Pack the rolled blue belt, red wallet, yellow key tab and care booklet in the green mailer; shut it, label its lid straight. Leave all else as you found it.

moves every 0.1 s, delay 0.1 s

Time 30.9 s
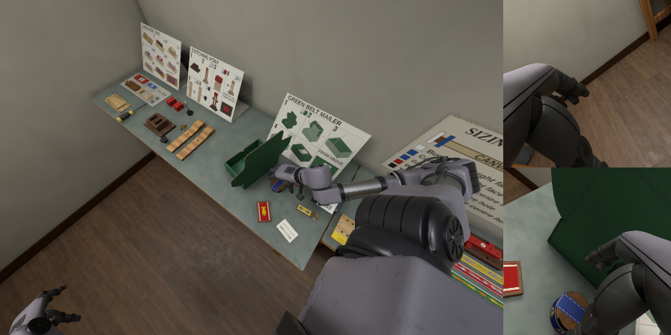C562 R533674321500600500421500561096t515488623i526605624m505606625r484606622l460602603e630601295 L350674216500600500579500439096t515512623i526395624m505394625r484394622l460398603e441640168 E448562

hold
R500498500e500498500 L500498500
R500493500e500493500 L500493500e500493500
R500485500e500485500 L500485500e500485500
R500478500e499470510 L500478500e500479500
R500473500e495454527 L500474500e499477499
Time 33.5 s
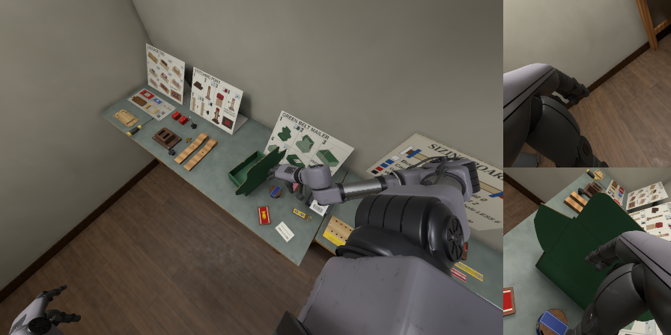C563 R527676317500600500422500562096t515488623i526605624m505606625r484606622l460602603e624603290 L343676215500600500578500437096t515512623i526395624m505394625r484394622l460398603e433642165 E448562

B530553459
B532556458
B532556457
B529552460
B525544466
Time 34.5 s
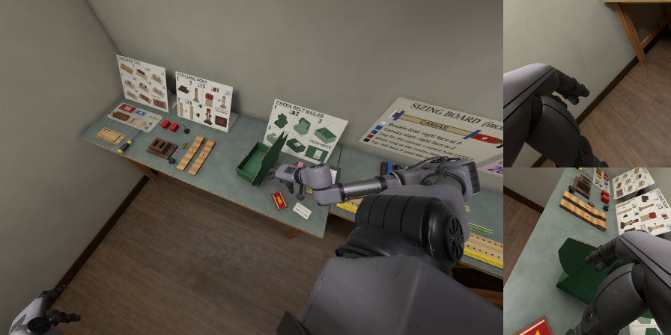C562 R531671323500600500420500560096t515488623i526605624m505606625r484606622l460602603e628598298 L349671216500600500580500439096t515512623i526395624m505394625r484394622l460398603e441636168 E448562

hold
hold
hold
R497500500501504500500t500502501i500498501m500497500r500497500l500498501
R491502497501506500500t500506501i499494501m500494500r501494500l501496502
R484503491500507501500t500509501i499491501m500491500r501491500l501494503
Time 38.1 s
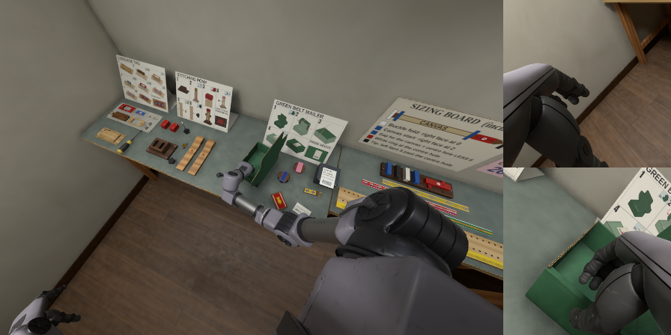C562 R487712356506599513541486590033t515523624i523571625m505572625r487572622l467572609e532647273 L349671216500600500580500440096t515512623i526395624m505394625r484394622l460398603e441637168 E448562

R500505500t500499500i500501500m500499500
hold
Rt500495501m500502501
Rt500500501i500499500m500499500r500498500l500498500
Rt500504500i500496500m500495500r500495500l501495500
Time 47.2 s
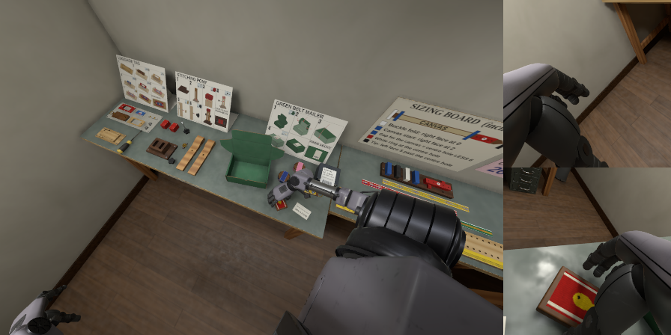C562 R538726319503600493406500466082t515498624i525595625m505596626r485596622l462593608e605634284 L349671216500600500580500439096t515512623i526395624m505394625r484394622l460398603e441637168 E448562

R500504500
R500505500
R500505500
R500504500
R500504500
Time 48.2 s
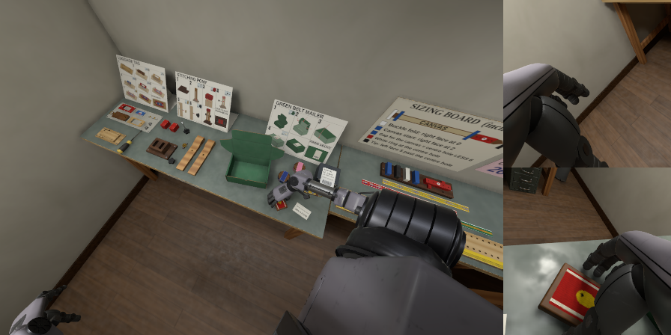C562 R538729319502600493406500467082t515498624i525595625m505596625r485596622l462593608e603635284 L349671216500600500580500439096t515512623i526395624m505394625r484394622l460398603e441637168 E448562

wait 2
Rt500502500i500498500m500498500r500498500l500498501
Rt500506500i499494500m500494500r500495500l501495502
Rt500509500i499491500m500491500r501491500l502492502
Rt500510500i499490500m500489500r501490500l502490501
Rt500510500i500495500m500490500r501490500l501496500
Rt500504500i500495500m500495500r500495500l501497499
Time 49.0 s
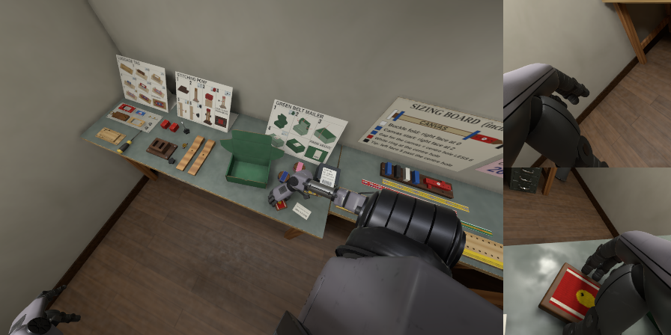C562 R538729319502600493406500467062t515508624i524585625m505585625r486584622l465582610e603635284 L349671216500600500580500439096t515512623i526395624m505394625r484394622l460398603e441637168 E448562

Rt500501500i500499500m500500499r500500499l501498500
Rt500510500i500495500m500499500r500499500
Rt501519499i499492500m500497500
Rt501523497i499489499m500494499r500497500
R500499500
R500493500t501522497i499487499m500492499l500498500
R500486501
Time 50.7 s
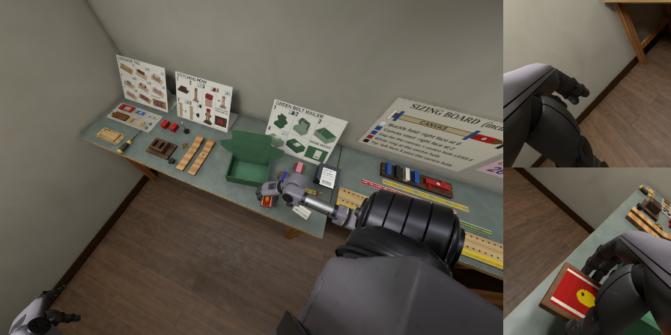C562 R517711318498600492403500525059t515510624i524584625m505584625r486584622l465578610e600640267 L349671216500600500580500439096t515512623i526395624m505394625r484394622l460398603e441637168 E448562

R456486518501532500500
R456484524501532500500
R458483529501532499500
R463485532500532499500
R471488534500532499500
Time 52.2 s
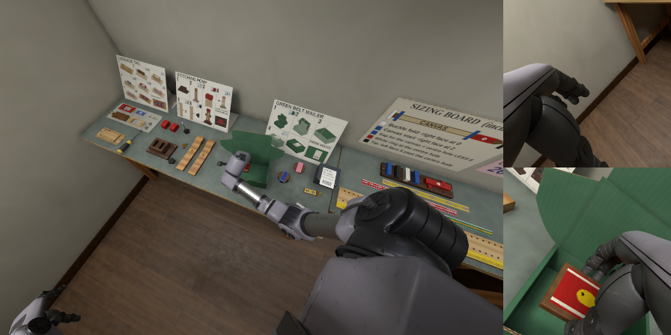C562 R482697362493600502522500598059t515510624i524584625m505584625r486584622l465578610e536648278 L349671216500600500580500439096t515512623i526395624m505394625r484394622l460398603e441637168 E448562

hold
R499510506
R499521512500499500500
R498531515
R498537512
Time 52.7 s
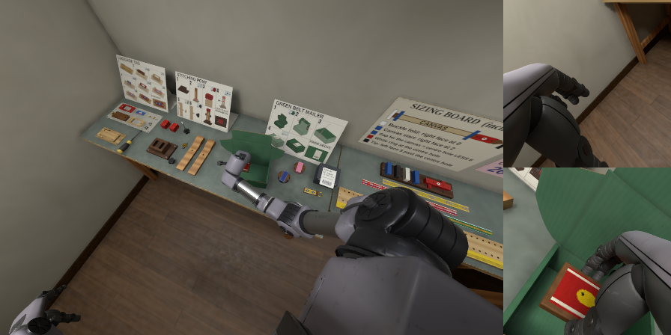C562 R481701365493600501522500598059t515510624i524584625m505584625r486584622l465578610e535647280 L349671216500600500580500440096t515512623i526395624m505394625r484394622l460398603e441637168 E448562

R499540506500499500500
R500540502
R500536500
R500531500501500501500t503522497
R500524500
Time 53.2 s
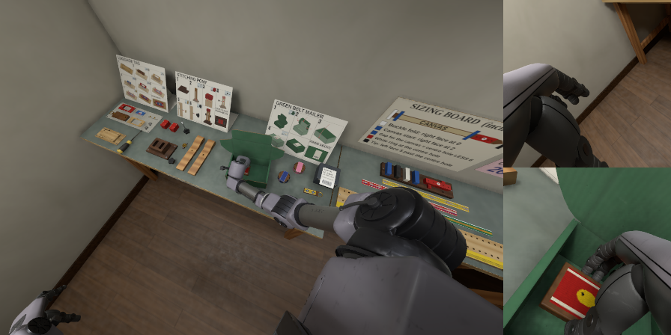C562 R481722368494600501521500598059t515510624i524584625m505584625r486584622l465578610e529643287 L349671216500600500580500440096t515512623i526395624m505394625r484394622l460398603e441637168 E448562

R500516500
R500508500
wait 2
Rt500517498i499491499m500495499
Rt500506500i500497500m500498500r500499500
Rt500499500i500501500m500501500r500501500
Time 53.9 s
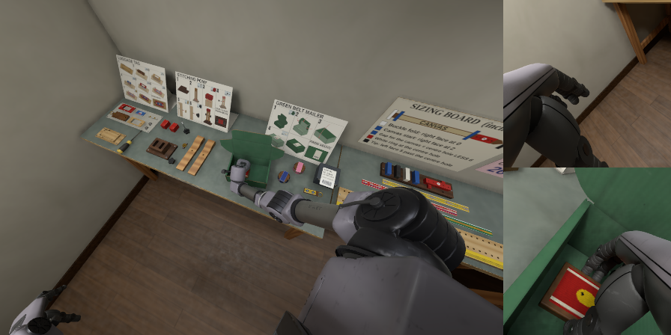C562 R481728368493600502521500598061t516508624i524585625m505584625r486584621l465578610e527641289 L349671216500600500580500439096t515512623i526395624m505394625r484394622l460398603e441637168 E448562

Rl500501500
Ri500501500m500501500r500501500l500502500
Rt500499500i500501500m500501500r500502500
Rt500498500i500503500m500504500r500504500l499504500
Rt500494500i501506500m500507500r499506500l498508500
Ri500504500m500508500
Rt499497500m500508501r500502500
R500499500t499500500m500506501l499502499
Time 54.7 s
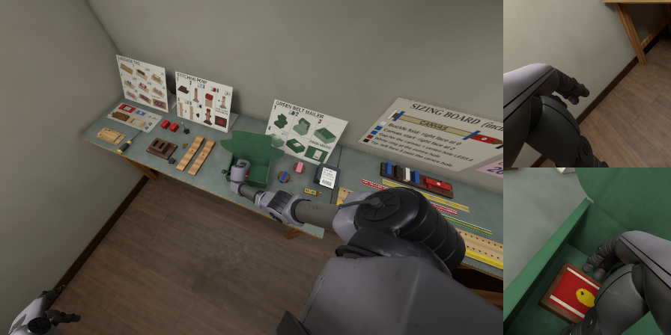C562 R481728368493600502521500598073t516503624i524590625m505590625r485590621l463588609e527641289 L349671216500600500580500439096t515512623i526395624m505394625r484394622l460398603e441637168 E448562

R500492500
R500482500
R499471500m500497500
R499464498m500496500l499504499
R499456496
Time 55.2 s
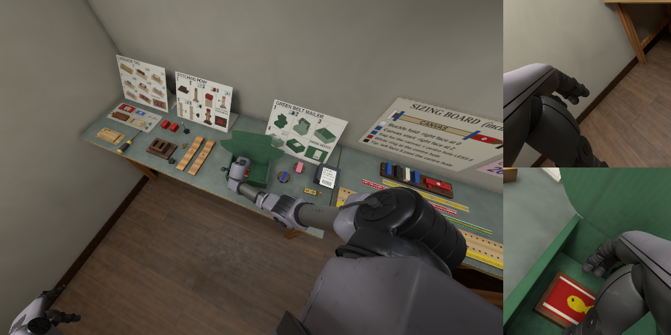C562 R481720368493600502521500598074t515503624i524590625m505593626r485590621l464586610e530644286 L349671216500600500580500439096t515512623i526395624m505394625r484394622l460398603e441637168 E448562

R502452495
R515459491
R530469486499501500500
R543485481499502499500
R548494481500502499500
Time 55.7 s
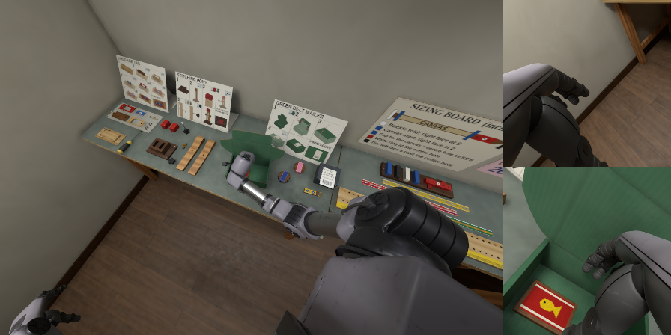C562 R489700363493600502522500598072t515503624i524590625m505591626r485590621l463590609e541649278 L349671216500600500580500439096t515512623i526395624m505394625r484394622l460398603e441637168 E448562

R550499481500502500500
R551500483500503500500
R551501485500503500500
R550502486500504500500
R553502488499505499500
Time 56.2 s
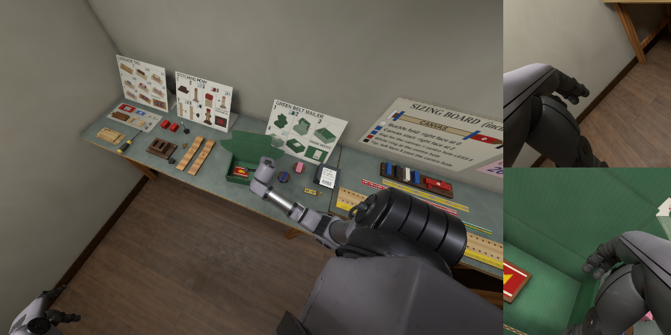C562 R515699354493600502526500597072t515503624i524590625m505591626r485590621l463590609e567651270 L349671216500600500580500439096t515512623i526395624m505394625r484394622l460398603e441636168 E448562

R553503490499506499500
R551503493500506500500
R550503493500506500500
R542502494500505500500
R531502496500504500500
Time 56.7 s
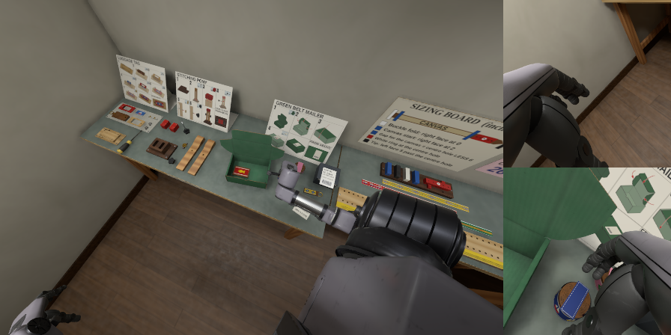C562 R542700349493600503536500593072t515503624i524590625m505591626r485590621l463590609e594643269 L349671216500600500580500439096t515512623i526395624m505394625r484394622l460398603e441636168 E448562

R516502498
hold
R500500500
hold
R500501501t500498500i500502500m500502500r500502500l500502499
R499510510t500494500i501506500m500505500r499506500l499505498
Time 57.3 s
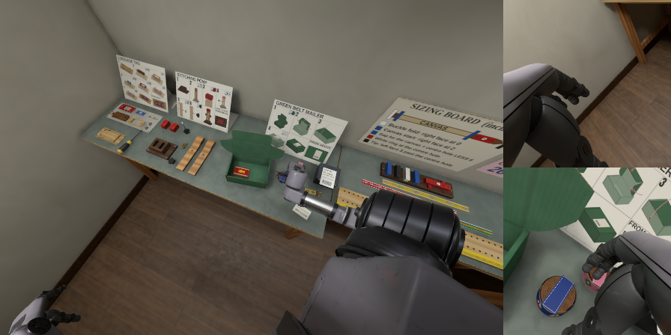C562 R548701348493600503538500592072t515503624i524590625m505591626r485590621l463590609e602638270 L349671216500600500580500439096t515512623i526395624m505394625r484394622l460398603e441637168 E448562

R497521519t500491500i501509500m500509500r499509500l498507497
R495531523r499508500
R496537521t500496500l499505498
R498538512i500501500
R499536505
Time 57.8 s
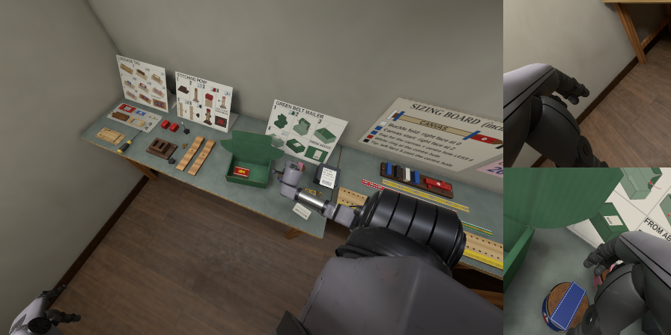C562 R546713357493600502538500593091t515494624i525600625m505600626r484600622l462596606e594642274 L349671216500600500580500440096t515512623i526395624m505394625r484394622l460398603e441637168 E448562

R500530500
R500522500
R500511500
hold
hold
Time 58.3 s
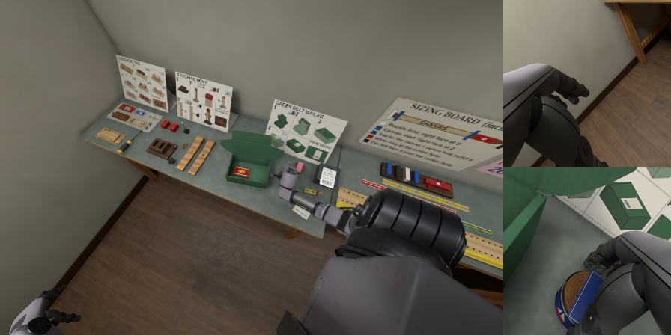C562 R546726358493600503538500592092t515493625i525600625m505600626r484601622l461598605e586646274 L349671216500600500580500439096t515512623i526395624m505394625r484394622l460398603e441637168 E448562

R501500500
Rt500501500i500498500m500499500r500498500l500499500
Rt500505500i499495500m500496500r500495500l501496502
R500500500t500508500i499492500m500492500r501491500l501494503
Rt500510500i499490500m500490500r501490500
Rt500510500i499490500m500489500r501489500l501494502
Rt500510500i500495500m500490500r500495500l502493502
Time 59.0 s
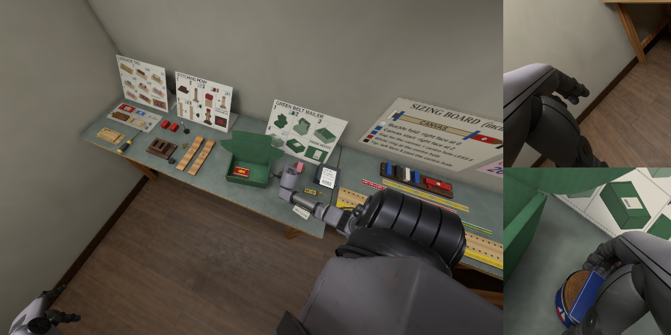C562 R546726358493600503538500592072t515503625i524590626m505591626r485590622l462592608e586646274 L349671216500600500580500439096t515512623i526395624m505394625r484394622l460398603e441637168 E448562

Rt500504500m500499500r500496500l501493501
Rt501511500i500496500m500499499
Rt501519499i499492500m500496499
Rt501519499i499491500m500494499
R500499500t501520498i499487499m500490499r500498500l500499500
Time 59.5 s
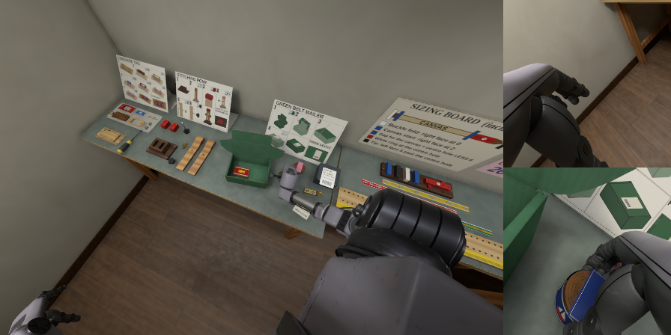C562 R546726358493600503538500592065t515508625i524586625m505589625r486585622l464584609e586646274 L349671216500600500580500439096t515512623i526395624m505394625r484394622l460398603e441637168 E448562

R500493500r500496500l501497500
R500486500t501520498m500489499
R500479501m500490499
R500473500r500497500
R498462496500497500500
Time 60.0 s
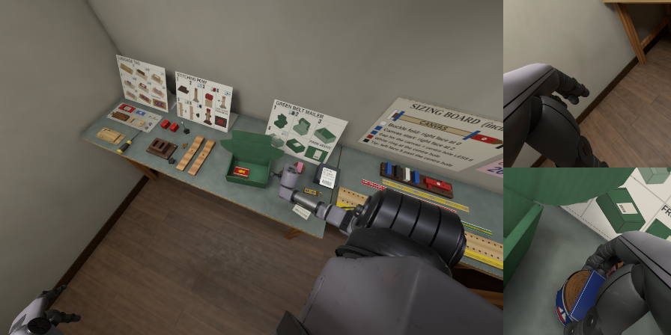C562 R546720358493600503538500592063t515508625i524585625m505588625r486582622l465581609e590644274 L349671216500600500580500439096t515512623i526395624m505394625r484394622l460398603e441637168 E448562

R492455492500494499500
R476459492499493500500
R460469495499493500500
R448478498500493500500
R445485500500494500500
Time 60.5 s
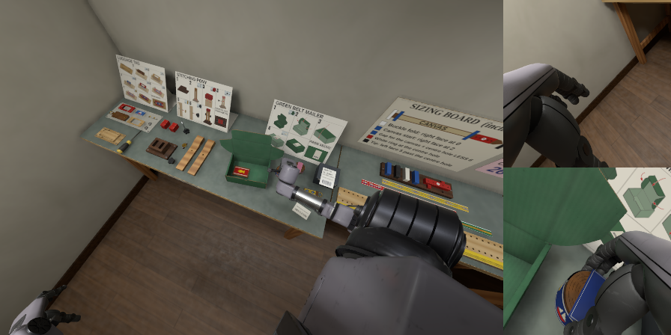C562 R534701355493600502528500596063t515508625i524585625m505588625r486582622l465581609e587645273 L349671216500600500580500440096t515512623i526395624m505394625r484394622l460398603e441637168 E448562

R445491502500495500500
R445494504500496500500
R454497503500497500500
R465498502
R483499501500499500500t502522498
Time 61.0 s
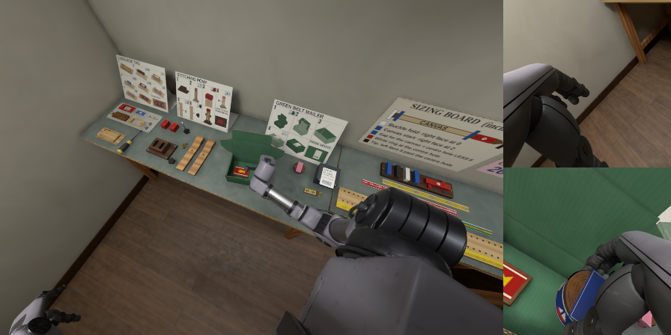C562 R508697356493600502521500598063t515508625i524585625m505588625r486582622l465581609e562651272 L349671216500600500580500440096t515512623i526395624m505394625r484394622l460398603e441637168 E448562

hold
R500500500
hold
R499501501
R499508506
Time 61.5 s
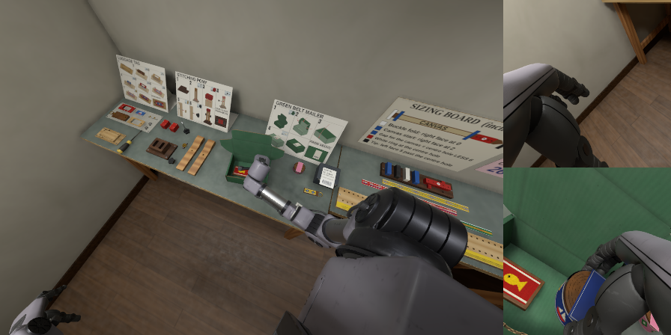C562 R505697356493600502521500598063t515508625i524585625m505588625r486582622l465581609e560651272 L349671216500600500580500439096t515512623i526395624m505394625r484394622l460398603e441637168 E448562

R498517512
R497527514
R497534513
R498537508
R499537503
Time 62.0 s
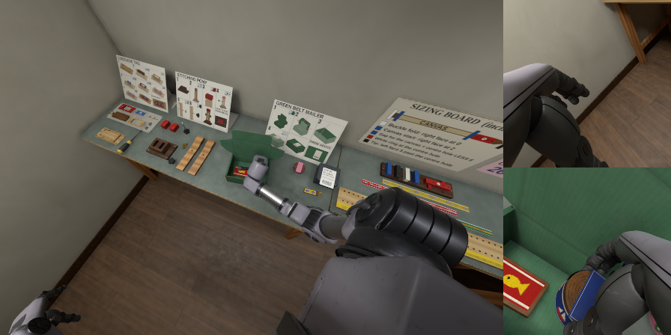C562 R504708361494600501521500598063t515508625i524585625m505588625r486582622l465581609e557651276 L349671216500600500580500440096t515512623i526395624m505394625r484394622l460398603e441637168 E448562

R500533500
R500527499
R500520500
R500514500
R500507500
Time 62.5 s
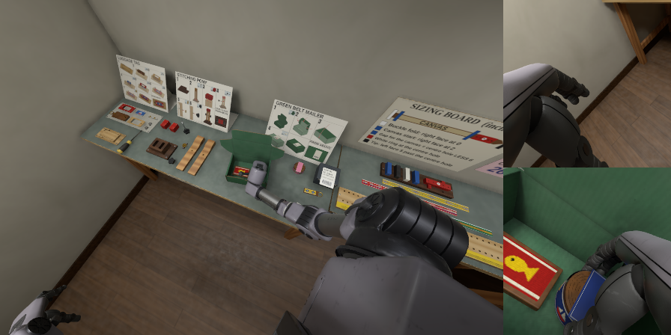C562 R504724362493600501521500598063t515508625i524585625m505588625r486582622l465581609e552650278 L349671216500600500580500439096t515512623i526395624m505394625r484394622l460398603e441637168 E448562

hold
hold
hold
R500500500t501511500i500494500m500495500r500499500
Rt499500500i500499500m500499500r500499500
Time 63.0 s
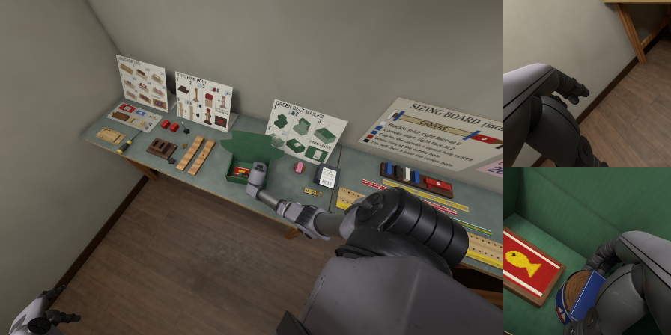C562 R504725362493600502521500598063t515508625i524585625m505588625r486582622l465581609e552650278 L349671216500600500580500439096t515512623i526395624m505394625r484394622l460398603e441637168 E448562

Rt500499500i500501500m500501500r500501500l500501500
hold
Rt501500500i500501500m500501500r500502500l500502500
Ri500502500m500502500r500502500l500502500
Rt500496500i501505500m500505500r499506500l499505500
Rt500493500i501508500m500506500r499510500l499506500
Ri501506500m500503500r499509500l499507499
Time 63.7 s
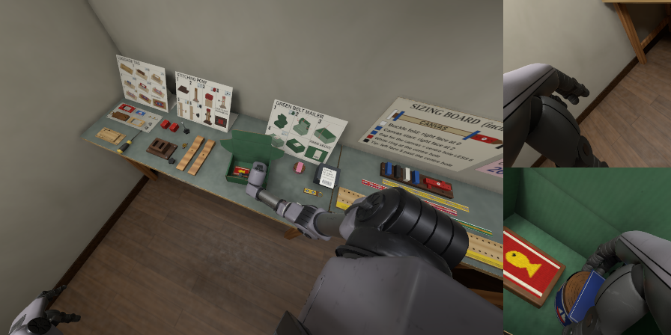C562 R504725362493600502521500598073t515503625i524590625m505593625r486587622l464586609e552650278 L349671216500600500580500439096t515512623i526395624m505394625r484394622l460398603e441637168 E448562

Rt500497500
R500496500l499504499
R500488500
R500479500
R500472499
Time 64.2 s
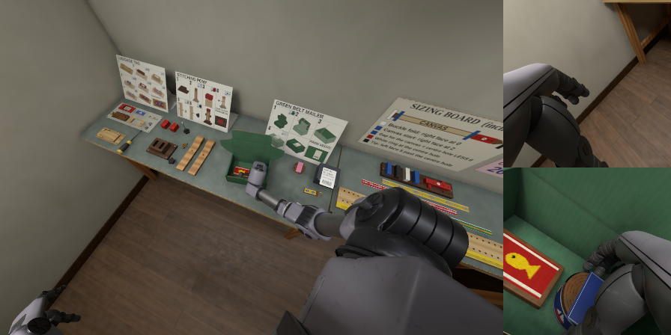C562 R504723362493600502521500598080t515499625i525594625m505595625r485594622l463592608e552650278 L349671216500600500580500439096t515512623i526395624m505394625r484394622l460398603e441637168 E448562

R500467497
R499459496
R499460496
R499466497
R500479498
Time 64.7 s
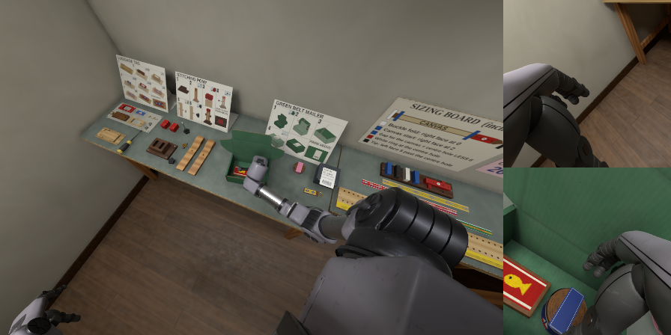C562 R503704361493600502521500598080t515499625i525594625m505595625r485594622l463592608e557651275 L349671216500600500580500439096t515512623i526395624m505394625r484394622l460398603e441637168 E448562

R500490499
hold
hold
hold
Rt500499500i500501501m500494499r500499500
Rt500496500i500505501m500473491r501483498l501494502
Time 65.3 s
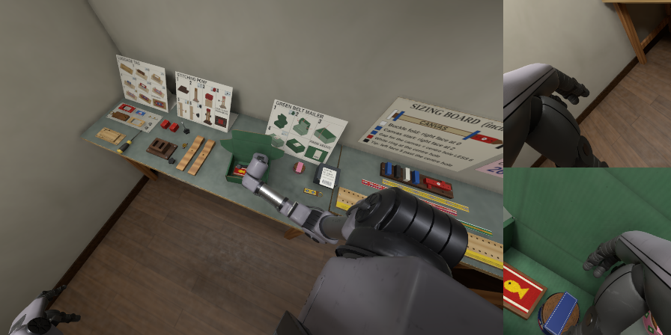C562 R503700360493600502521500598080t515499625i525594625m505594625r485594622l463592608e558651275 L349671216500600500580500439096t515512623i526395624m505394625r484394622l460398603e441637168 E448562

Rt500492499i501508500m500458474r504456480l507469499
Rt500491498i501508498m500459460r504449456l511447478
Rm500476460r502467450l509455453
Rt500496499r500489469l503480457
Rm500499490l500500476
